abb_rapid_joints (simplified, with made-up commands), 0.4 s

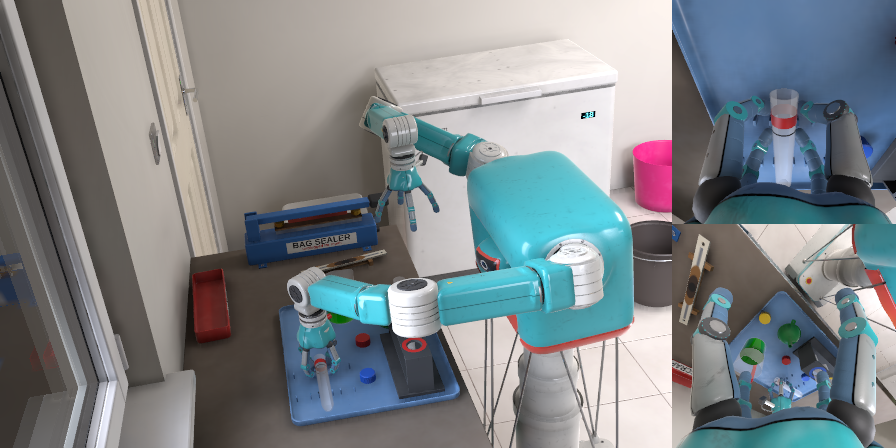R joints 99 66 -51 132 122 -100 5, 288 -186 235, 0 0 -100, 0 100 0, 126, tips 0 -73 123, 72 0 123, 0 72 123, -72 0 123. L joints 94 25 -86 63 -82 79 -80, 557 68 20, 0 1 -100, -71 -70 0, 36, tips 0 24 122, 24 0 122, 0 -25 122, -24 0 122. Torso joints 328. Base. Camera 594 1506 1134, -7 -88 -47, -98 14 -11
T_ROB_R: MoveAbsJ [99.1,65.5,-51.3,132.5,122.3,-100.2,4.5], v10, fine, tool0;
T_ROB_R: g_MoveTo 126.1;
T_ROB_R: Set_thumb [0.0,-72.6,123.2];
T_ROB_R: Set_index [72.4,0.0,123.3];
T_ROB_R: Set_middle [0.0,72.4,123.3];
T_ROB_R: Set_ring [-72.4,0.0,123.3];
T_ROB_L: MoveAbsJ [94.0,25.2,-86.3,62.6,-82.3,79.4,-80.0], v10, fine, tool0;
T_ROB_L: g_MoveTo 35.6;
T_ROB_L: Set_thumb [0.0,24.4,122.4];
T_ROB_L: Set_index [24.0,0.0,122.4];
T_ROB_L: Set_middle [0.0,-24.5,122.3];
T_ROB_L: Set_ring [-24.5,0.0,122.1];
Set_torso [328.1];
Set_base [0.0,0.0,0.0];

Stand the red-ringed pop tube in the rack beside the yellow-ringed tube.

T_ROB_R: MoveAbsJ [99.1,65.5,-51.2,132.5,122.4,-100.2,4.6], v10, fine, tool0;
T_ROB_L: MoveAbsJ [96.3,29.2,-85.5,66.6,-78.6,79.1,-80.4], v80, fine, tool0;
T_ROB_L: g_MoveTo 19.7;
T_ROB_L: Set_thumb [0.0,11.9,116.7];
T_ROB_L: Set_index [5.7,0.0,114.0];
T_ROB_L: Set_middle [0.0,-7.4,114.7];
T_ROB_L: Set_ring [-7.1,0.0,114.5];
